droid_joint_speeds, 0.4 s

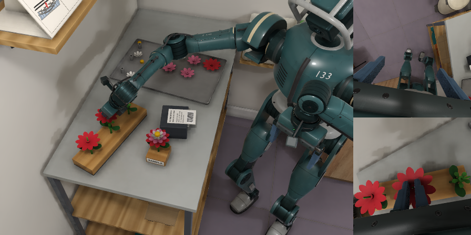R joints 69 50 -66 70 40 -93 -90, 575 -499 167, 14 -55 -82, -97 -26 1, 12. L joints 112 38 -77 104 -66 110 -108, 390 147 400, 0 0 -100, 0 -100 0, 110. Torso joints 423. Base. Camera 997 346 1197, -44 -47 -76, -73 68 0

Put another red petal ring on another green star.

[-0.04, -0.01, -0.01, -0.02, -0.01, 0.04, 0.02, 1.00, 0.00, 0.00, 0.00, 0.00, 0.00, 0.00, 0.00, 0.00, 0.000, 0.000, 0.000, 0.000]
